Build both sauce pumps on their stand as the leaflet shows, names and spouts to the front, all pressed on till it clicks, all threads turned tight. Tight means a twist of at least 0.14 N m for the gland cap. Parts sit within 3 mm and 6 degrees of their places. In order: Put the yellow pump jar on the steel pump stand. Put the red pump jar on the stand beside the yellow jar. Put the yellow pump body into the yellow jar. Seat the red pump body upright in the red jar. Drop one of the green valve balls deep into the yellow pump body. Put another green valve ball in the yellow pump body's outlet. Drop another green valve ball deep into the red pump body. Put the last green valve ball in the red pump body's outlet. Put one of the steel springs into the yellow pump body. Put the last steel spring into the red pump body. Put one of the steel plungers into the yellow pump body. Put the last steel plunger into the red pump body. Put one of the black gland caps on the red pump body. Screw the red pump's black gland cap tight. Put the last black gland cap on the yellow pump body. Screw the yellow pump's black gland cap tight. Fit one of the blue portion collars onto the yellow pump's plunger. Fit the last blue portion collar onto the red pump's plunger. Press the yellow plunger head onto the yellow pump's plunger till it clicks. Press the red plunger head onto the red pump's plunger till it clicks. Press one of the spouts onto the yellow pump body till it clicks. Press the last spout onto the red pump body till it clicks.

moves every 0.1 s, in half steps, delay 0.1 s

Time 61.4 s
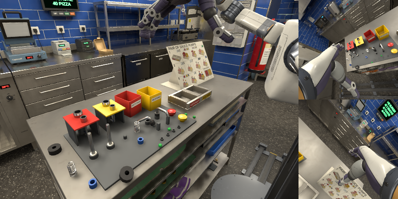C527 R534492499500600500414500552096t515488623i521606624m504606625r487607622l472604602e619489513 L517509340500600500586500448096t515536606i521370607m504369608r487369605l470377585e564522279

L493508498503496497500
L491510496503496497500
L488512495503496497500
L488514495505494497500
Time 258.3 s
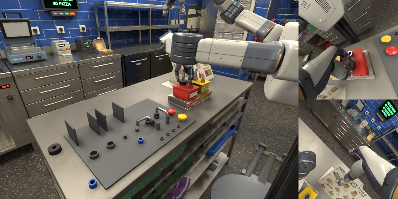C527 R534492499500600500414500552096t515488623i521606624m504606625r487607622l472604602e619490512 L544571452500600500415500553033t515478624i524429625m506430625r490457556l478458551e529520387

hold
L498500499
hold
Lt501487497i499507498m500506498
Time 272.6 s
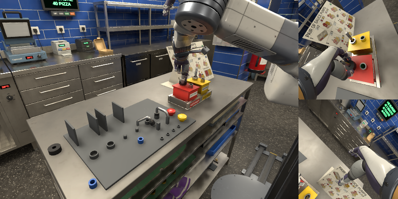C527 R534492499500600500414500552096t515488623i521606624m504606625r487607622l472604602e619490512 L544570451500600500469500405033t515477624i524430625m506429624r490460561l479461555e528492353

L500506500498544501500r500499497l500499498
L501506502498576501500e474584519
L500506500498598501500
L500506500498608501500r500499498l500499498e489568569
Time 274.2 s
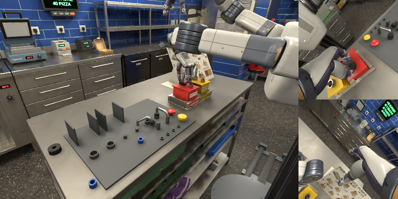C527 R534492499500600500414500552096t515488623i521606624m504606625r487607622l472604602e619490512 L544570451499600501446499584032t516477624i524430625m506430624r490457556l478458551e534513396

hold
L500500500500500500500
hold
hold
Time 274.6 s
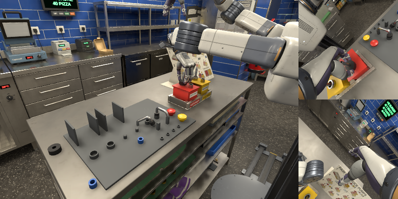C527 R534492499500600500414500552096t515488623i521606624m504606625r487607622l472604602e619490512 L544570451499600500447499585032t515477624i524430625m506429624r490457556l478458551e534513396

L500502500
L500500500500500500500
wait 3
L502504499t500481495i499508498m500508498
L501508498t500494499i500503500m500503500
L501506498t500501500i500499500m500499500
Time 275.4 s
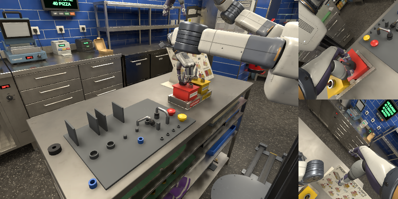C527 R534492499500600500414500552096t515488623i521606624m504606625r487607622l472604602e619490512 L544570451499600500447500585032t515477624i524430625m506429625r490457556l478458551e534513396

L502504499502494499500t500502500i500496500m500496500e499488498
L500498500502460499500t500503500i500494500m500494501e493478483
L500492500500422500500t500505500i500493500m500492501r500502504l501502503
L499492498500396500500t500505500i500496500m500496501r500501504l500501503
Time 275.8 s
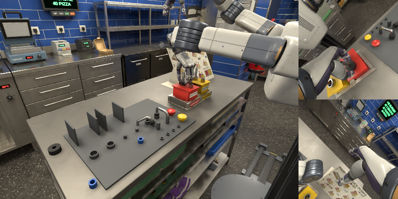C527 R534492499500600500414500552096t515488623i521606624m504606625r487607622l472604602e619490512 L544570451499600501439499579040t515481624i524426625m506426625r490457556l478458551e534511394

L499496498501390498500t500503500m500499500r500502507l500501504
L499498498502392499500t501500500l500501502e466500410
L501498502502392499500t500499500r500500504l501502504
L502498501500392500500r500500502e477484407
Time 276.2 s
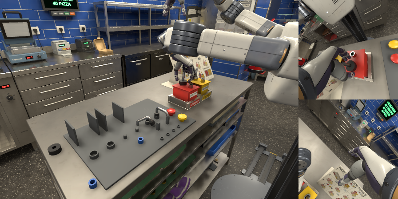C527 R534492499500600500414500552096t515488623i521606624m504606625r487607622l472604602e619490512 L544569451499600500402499518048t515485624i524422625m506422625r490460563l478460555e527512380

L501498502502392499500r500500502l501501503
L500498500502390499500e493460405
L500500500502392499500t500494500i500506500m500506500r500500501
L500506500502398499500t500497500i500503500m500503500e513432441
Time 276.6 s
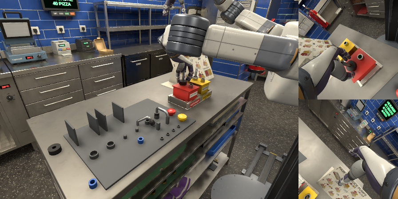C527 R534492499500600500414500552096t515488623i521606624m504606625r487607622l472604602e619490512 L544569451499600499422498438046t515484624i524423625m506422625r490460565l479461559e524504358

L501510502502404499500t501492499i500504499m500503499l500499500
L500508500502430499500t500496500i500505500m500505500l500500501
L502502499502466499500t500501500
Lt501499500i500499500m500499500
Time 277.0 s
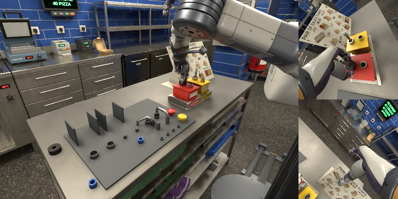C527 R534492499500600500414500552096t515488623i521606624m504606625r487607622l472604602e619490512 L544571451500600499465499406038t514480624i524427625m506427625r490459566l478461559e527493354

Lt503487498i499502499m500503498r500500499l501499499
Lt503477495i499507498m500507497r500500497l501500497
Lt503474493i499511498m500511497l501500497
Li499512497r500500497l501500497
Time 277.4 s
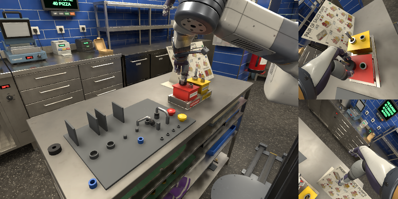C527 R534492499500600500414500552096t515488623i521606624m504606625r487607622l472604602e619490512 L544571451500600500469500405036t514478624i524428625m506427625r490459565l479461558e528492354

L501502502500510500500t504475493i498513497m500513496r500500497l501499497
L501502502500544500500e480556503
L500502500500576500500r500500497l500500498
L502502499500598500500m500511497l500500498e479582539
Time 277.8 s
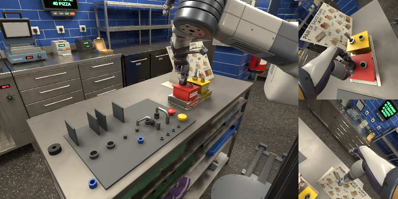C527 R534492499500600500414500552096t515488623i521606624m504606625r487607622l472604602e619490512 L544571451499600499458499409034t514478624i524429625m506428625r490460561l479460555e526496354

L502502499500604500500r500499497l500500498
L502502499500610500500e501546581
L502502499498610501500
L501502498498610501500r500499498l500499499e518522599
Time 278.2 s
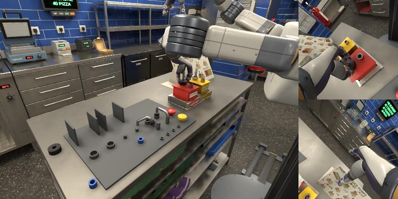C527 R534492499500600500414500552096t515488623i521606624m504606625r487607622l472604602e619490512 L544571451499600500409499457034t515478624i524429625m506428625r490459558l479460552e523510365

L501502498498608501500
L501502498498608501500e531504593
L501502498498610501500r499499499l500499499
L499502498499610502500e535496578
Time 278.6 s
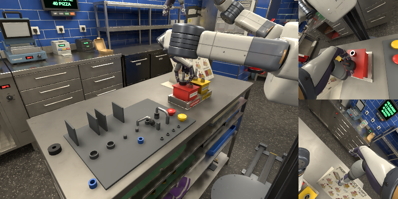C527 R534492499500600500414500552096t515488623i521606624m504606625r487607622l472604602e619490512 L544571452500600501408499540034t515478624i524429625m506429625r490458556l478459551e530513388

L499502496499604502500
L499500496499572502500e522486536
L499500496499532502500
hold
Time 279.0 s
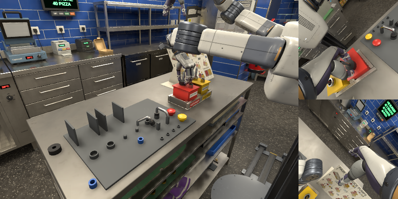C527 R534492499500600500414500552096t515488623i521606624m504606625r487607622l472604602e619490512 L544571451501600501445499583034t516478624i524429625m506429625r490458556l478458551e534513395

Lt501474493r500499500
hold
hold
L500500500500500500500
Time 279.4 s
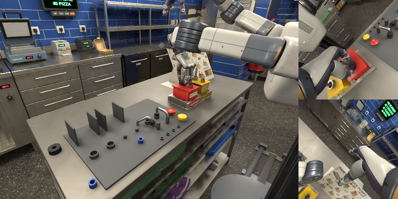C527 R534492499500600500414500552096t515488623i521606624m504606625r487607622l472604602e619490512 L544571451500600501448499585034t515478624i524429625m506429625r490457556l478458551e534512395

hold
hold
hold
L500500500500500500500
hold
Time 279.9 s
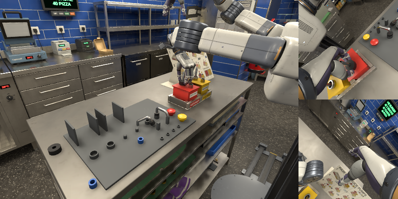C527 R534492499500600500414500552096t515488623i521606624m504606625r487607622l472604602e619490512 L544571451501600501448499585034t515478624i524429625m506429625r490457556l478458551e534512396

hold
Lt500474492
Lt500480495i499509498m500508497
Lt500493499i500503500m500503499
L499500498499498502500t501501500i500499500m500499500
Lt501503500i500497500m500497500
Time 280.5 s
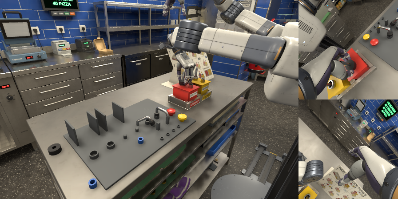C527 R534492499500600500414500552096t515488623i521606624m504606625r487607622l472604602e619490512 L544571451501600501448499585035t515478624i524429625m506429625r490457556l478458551e534512396

L499498498499492502500t501505500i500495500m500495500
L499494498500458500500t500505500i500493500m500494500r500502503l500501504
L500490500500420500500t500504500i500497500m500496500r500501503l500501503e478500458
L498492499500398500500t500501500m500499500r500502506l501502506e469502440
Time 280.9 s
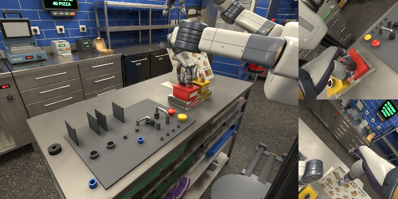C527 R534492499500600500414500552096t515488623i521606624m504606625r487607622l472604602e619490512 L544570451499600500432499574047t515484625i524422625m506423625r490458558l478459553e532512392

L500496500500394500500r500501504l500500503e468498426
L502498499502392499500l500500503
L502498499502390499500r500500502l500500502e470490402
L500498500502392499500r500500502
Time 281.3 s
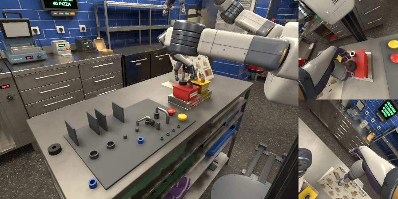C527 R534492499500600500414500552096t515488623i521606624m504606625r487607622l472604602e619490512 L544569451499600500402499518047t515485624i524423625m506422625r490459562l478460557e527512381

L500500500502392499500r500500502e485474405
L500500500502392499500r500500502l501500501
L501500502502392499500t500494500i500506500m500506500r500501502l501501502e502450423
L501506502502398499500t500488500i500512500m500512500
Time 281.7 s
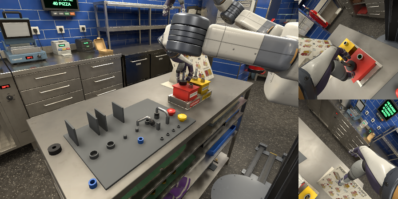C527 R534492499500600500414500552096t515488623i521606624m504606625r487607622l472604602e619490512 L544569451499600499422498438047t515484624i524423625m506423625r490459565l478460559e524505358

L501510502502404499500t500498500i500502500m500502500e525412469
L502510499502430499500t501492498i499503499m500502499r500500499l500500499
L499508498502468499500t502481495i498506498m500505497r500500497l501500497
Lt503476494i499510498m500510497
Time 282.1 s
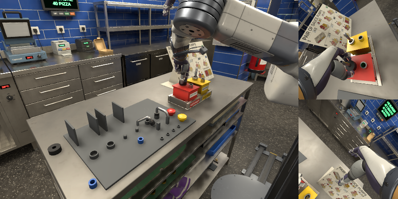C527 R534492499500600500414500552096t515488623i521606624m504606625r487607622l472604602e619490512 L544570452500600499465499406037t514480624i524428625m506428625r490460566l479461560e527493354

L498502501500500500500t504475494i499510498m500511497r500500497l501499497
Lr500500497l501499497
Li498511498
Lr500500497l500500498
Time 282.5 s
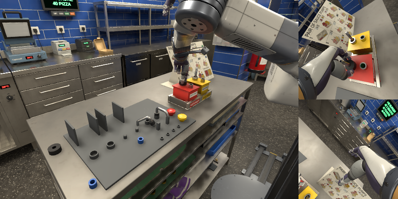C527 R534492499500600500414500552096t515488623i521606624m504606625r487607622l472604602e619490512 L544570451500600500469500405033t515477624i524429625m506428625r490460561l479460555e528491354

L501504502500512500500l500500498
L501504502498544501500r500499497l500500498
L500504500498576501500e473584515
L500504500500598500500t502476493r500499498l500499498
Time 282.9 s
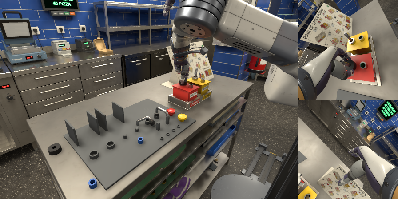C527 R534492499500600500414500552096t515488623i521606624m504606625r487607622l472604602e619490512 L544570451499600499458499409034t515478624i523429625m506429625r490460559l479460553e526496354

L502504499500608500500e488570565
L502504499499612498500
L502504499499612498500t501477493i499511497r500499499l500499499e509538595
L502504499499614498500e518526599
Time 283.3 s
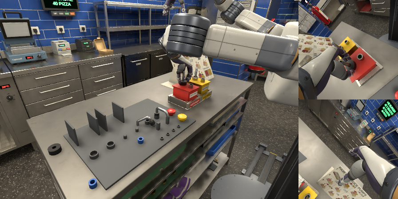C527 R534492499500600500414500552096t515488623i521606624m504606625r487607622l472604602e619490512 L544571451498600499410498456033t516477624i523429625m506429625r490459557l478459551e523510365

L502504499499614498500e526514599
L499504498499612498500r499498499
L499504498499612498500e534504588
L499504498498612499500
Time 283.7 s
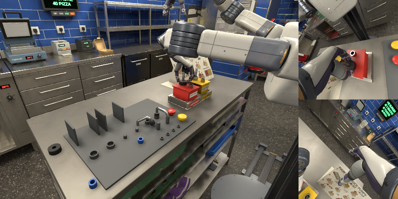C527 R534492499500600500414500552096t515488623i521606624m504606625r487607622l472604602e619490512 L544571451499600501405498530033t516477624i523429625m506429625r490458556l478459551e528513383

L500504500498608501500e534492565
L500504500498574499500
L499504498498534499500
L499504498
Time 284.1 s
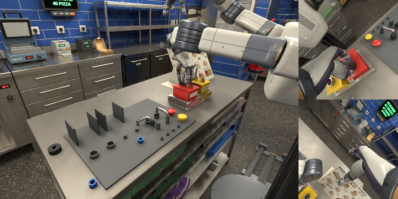C527 R534492499500600500414500552096t515488623i521606624m504606625r487607622l472604602e619490512 L544571451499600501444498583033t516477624i523429625m506429625r490457555l478459551e534512395

hold
hold
L500500500500500500500
hold
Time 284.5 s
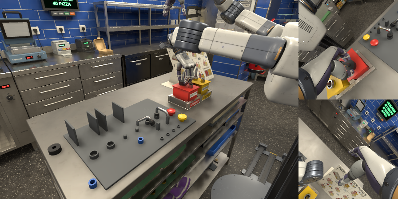C527 R534492499500600500414500552096t515488623i521606624m504606625r487607622l472604602e619490512 L544571451499600501447499585033t516477624i523429625m506429625r490457555l478459551e534512396

Lt500477494
hold
L500500500500500500500
hold
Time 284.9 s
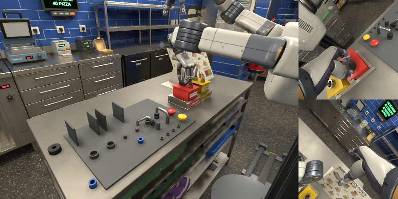C527 R534492499500600500414500552096t515488623i521606624m504606625r487607622l472604602e619490512 L544571451499600501446498584033t515477624i523429625m506429625r490457555l478459551e534512395

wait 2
L500502500t501482495i500508498m500508497
L500504500499502498500t500494499i500503499m500503499
Lt500501500i500499500m500499500
L499500498499494498500t500503500i499497500m500497500
L500496500499458498500t500504500i499495500m500495500
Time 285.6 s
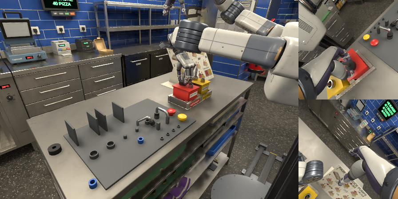C527 R534492499500600500414500552096t515488623i521606624m504606625r487607622l472604602e619490512 L544571451499600501447499585036t515479624i524428625m506428625r490457555l478459551e534512395

L500492500500420500500t500506500i500494500m500494500r500502504l500501504e478500458
L499492498500398500500i500496500m500497500l500501503e469500440
L501494498500392500500t500502500r500502507l501502506e467496422
L502498499499392498500r500500504l501501503
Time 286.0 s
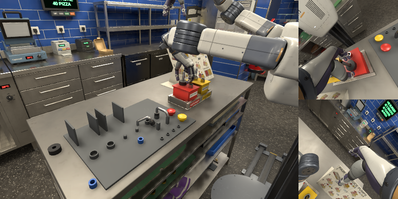C527 R534492499500600500414500552096t515488623i521606624m504606625r487607622l472604602e619490512 L544570451499600500415499553047t514485624i523422625m506422625r490459559l478460553e530512389

L500498500501390498500r500500502e470490404
L500500500502392499500r500500502l500500502
L500498500502390499500l501501502e484474401
L502500499502392499500r500500502l500500502
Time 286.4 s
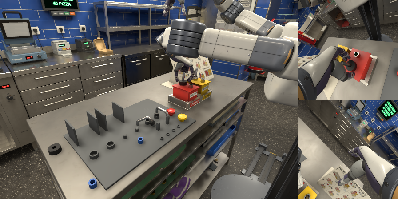C527 R534492499500600500414500552096t515488623i521606624m504606625r487607622l472604602e619490512 L544569451499600499402499480048t514485624i523422625m506422625r490459563l478461557e524511371

L500500500502392499500t501494500i500505500m500505500r500501502l501500502e502450421
L502506501502398499500t501488500i500511500m500511500
L502510501502404499500i500511500m500511500e525412469
L502510499502432499500t500497500i500499500m500499500e526422489
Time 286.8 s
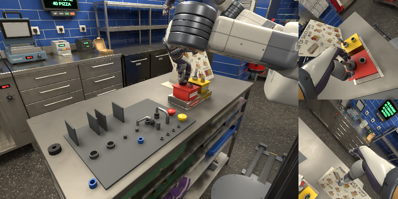C527 R534492499500600500414500552096t515488623i521606624m504606625r487607622l472604602e619490512 L544570451499600499441499419038t515480624i523427625m506427625r490460565l479461559e524502356

L499506498500466500500t502487497i500501499m500501498r500499498l500500498e516458498
Lt503477494i499506498m500507497r500500497
Lt504476493i499509498m500510497r500500497l501500497
L501504502t503475493i499511498m499512497r500500497l501499497
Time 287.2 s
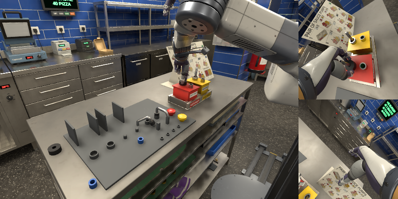C527 R534492499500600500414500552096t515488623i521606624m504606625r487607622l472604602e619490512 L544571451500600500469500405034t514478624i524429625m506428624r490460564l479461558e528492354

Li499512498r500500497
Lr500500497l500500498
L501506502498512501500m500511497r500499497l500500498
L501506502498544501500
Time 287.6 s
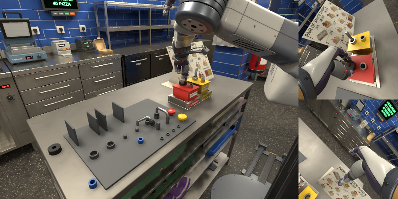C527 R534492499500600500414500552096t515488623i521606624m504606625r487607622l472604602e619490512 L544570451500600500469500405033t515477624i524430625m506429624r490460560l479460555e528492354

L500506500498578501500i498510497r500499497l500499498e474584517
L500506500500598500500
L500506500500608500500e489568567
L500506500500612500500r500499499l500499498
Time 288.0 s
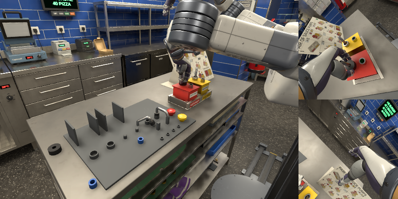C527 R534492499500600500414500552096t515488623i521606624m504606625r487607622l472604602e619490512 L544571451499600500432499427033t516478624i523430625m506430624r490459557l478460553e524505357

L500506500498612501500e509536597
L500506500498612499500
L500506500498614499500t500475493r499499499e527514602
L500506500498612501500
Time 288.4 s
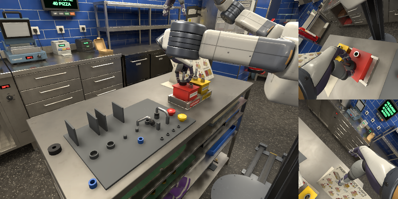C527 R534492499500600500414500552096t515488623i521606624m504606625r487607622l472604602e619490512 L544571451499600500400499493033t516477624i523430625m506430624r490458556l478459551e525513374

L500506500498612501500e536500588
L500506500498612501500
L500506500498606501500e533492562
L500504500498572501500
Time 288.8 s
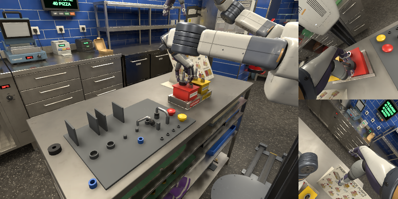C527 R534492499500600500414500552096t515488623i521606624m504606625r487607622l472604602e619490512 L544571451499600501423499564033t516477624i523430625m506429624r489457556l478459551e531513391

L500504500498534499500
hold
hold
L502504499500502500500
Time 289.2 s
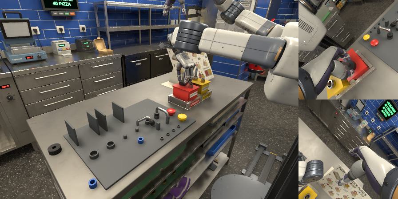C527 R534492499500600500414500552096t515488623i521606624m504606625r487607622l472604602e619490512 L544571451500600500447499585033t516477624i523430625m506429624r489457556l478459551e534512396

hold
hold
L500500500500500500500
hold
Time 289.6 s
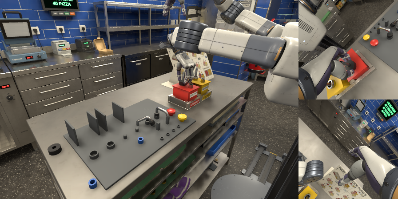C527 R534492499500600500414500552096t515488623i521606624m504606625r487607622l472604602e619490512 L544571451499600501447499585033t515477624i523430625m506429624r489457556l478459551e534512396

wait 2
L500504500t499483496i500507499m500507498
Lt500496500i500502500m500502500
L502504499t500501500i500498500m500499500
L502502499500494500500t500503500i499496500m500497500
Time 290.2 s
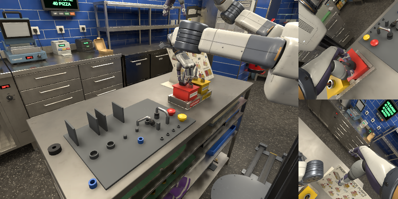C527 R534492499500600500414500552096t515488623i521606624m504606625r487607622l472604602e619490512 L544571451499600501447499585034t515478624i524429625m506429624r489457556l478459551e534512396

L500498500500460500500t500506499i500494500m500494500r500500501l500500501
L500492500500420500500i500494500m500493500r500500503l500501504e477504461
L499492498502398499500t500504500i501497501m500496501r500501504l501503504e468498436
L499496498501392498500t500501500i500499500r500502507l501501504e467494422
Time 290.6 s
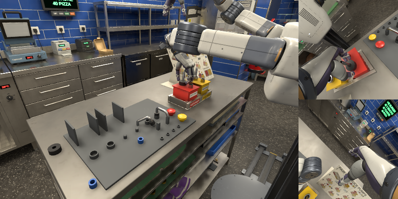C527 R534492499500600500414500552096t515488623i521606624m504606625r487607622l472604602e619490512 L544570451499600500426499568045t515484624i523424625m506423625r490458557l478459552e532513392

L499498498501392498500r500501504
L500498500499392498500t500499500r500499503l501500502
L502498501500392500500r500500502l500500502e477486405
L502500499500390500500r500500502
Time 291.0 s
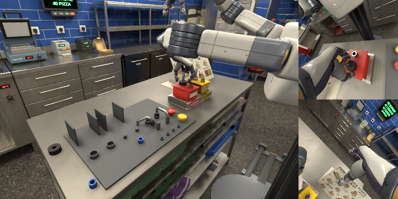C527 R534492499500600500414500552096t515488623i521606624m504606625r487607622l472604602e619490512 L544570451499600500400499500048t515485624i523423625m506422625r490459563l478460556e526513376

L500498500502390499500l500500502e492462409
L500500500502392499500t500494501i501505501m500506500r500501502l501501502
L500504500502398501500t500488501i501511501m500512500e513432439
L502512501502402501500t500492500i500508500m500509500
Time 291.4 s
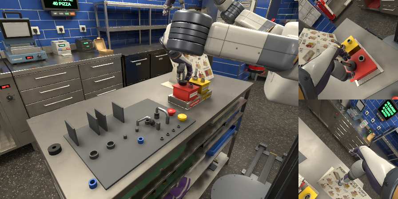C527 R534492499500600500414500552096t515488623i521606624m504606625r487607622l472604602e619490512 L544570451499600498428498431045t515483624i523424625m506423626r490459565l478461559e524506358

L500508500502432499500t501493499i499503499m500503499r500500499
L500506500501466498500t502483495i499505498m500506497r500500497l500499498
Lt504473492i499509497m500510496l501500497
L500506500r500500497l501499497
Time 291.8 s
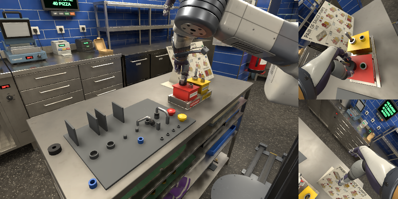C527 R534492499500600500414500552096t515488623i521606624m504606625r487607622l472604602e619490512 L544570451500600500468500405034t514479625i524429625m506429625r490460565l479461559e527493354

Lt504473492i498512497m500512496r500500497l501499497e501494504
Lr500500497
Lm500513496r500500497l500500498
L501506502498512501500r500499497l500500498
